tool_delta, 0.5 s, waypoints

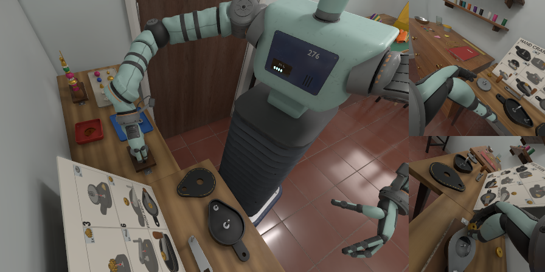R -158 542 375, 0 100 2, 33 2 -94, 10, tips 12 28 104, 20 51 106, 5 50 104. L 342 447 142, -88 45 12, 4 -19 98, 81, tips 13 10 103, 18 -89 104, 3 -89 105. Base. Camera 601, 6 76 65, 100 -8 0

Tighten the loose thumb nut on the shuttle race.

R501500501499501618490t503513496i498492497m500496498 L500500500500500500500 B500500500
